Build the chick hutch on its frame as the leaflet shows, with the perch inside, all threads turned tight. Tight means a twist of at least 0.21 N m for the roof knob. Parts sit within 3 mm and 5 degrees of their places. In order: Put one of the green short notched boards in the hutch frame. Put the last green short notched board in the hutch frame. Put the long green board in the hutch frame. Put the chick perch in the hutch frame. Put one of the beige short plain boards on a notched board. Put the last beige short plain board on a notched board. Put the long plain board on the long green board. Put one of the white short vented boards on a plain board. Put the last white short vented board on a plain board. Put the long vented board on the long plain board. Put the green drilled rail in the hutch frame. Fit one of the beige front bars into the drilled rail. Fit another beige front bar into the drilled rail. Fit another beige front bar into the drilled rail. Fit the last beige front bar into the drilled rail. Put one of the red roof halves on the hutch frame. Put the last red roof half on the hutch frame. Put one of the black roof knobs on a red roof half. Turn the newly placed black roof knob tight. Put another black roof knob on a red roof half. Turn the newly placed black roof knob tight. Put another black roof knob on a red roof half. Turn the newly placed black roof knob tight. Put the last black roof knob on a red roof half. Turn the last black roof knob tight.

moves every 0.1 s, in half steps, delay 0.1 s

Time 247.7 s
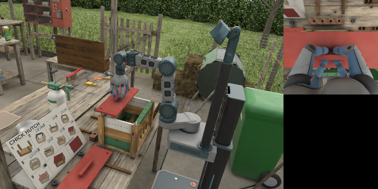C527 R477665558500600500590500543026t500477656i523500656m500522657r478500657e546601538

R502510504i464496477r538496473
R501510502i464496477r538496473
R502510499i464496477r538496473
R502508499i464496477m501465477r538496473
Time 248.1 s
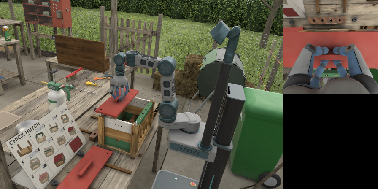C527 R477668558501600498591500542026t500477656i523500656m500522657r478500657e545602539

R501508502i464496477m501465477r538496473
R500508500i464496477m501465477r538496473
R500510500t500522489i464496477m501465477r538496473
R500508500i464496477m501465477r538496473
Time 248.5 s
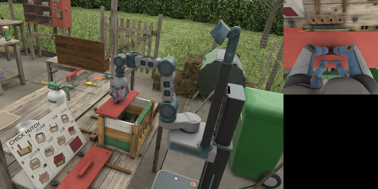C527 R477670558501600498591500542026t500477656i524500656m500522657r478500657e545602539

R500504500i464496477m501465477r538496473
Ri464496477m501465477r538496473
Ri464496477m501465477r538496473
Ri464496477m501465477r538496473
R500500500i464496477m501466477r538496473
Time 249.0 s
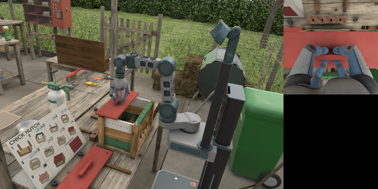C527 R477672558501600498591500542026t500477656i524500656m500522657r478500657e545602539

R500508500i464496477m501466477r538496473
R500518500i464496477m501466477r538496473
R501520502i464496477m501466477r538496473
R501514502i464496477m501466477r538496473
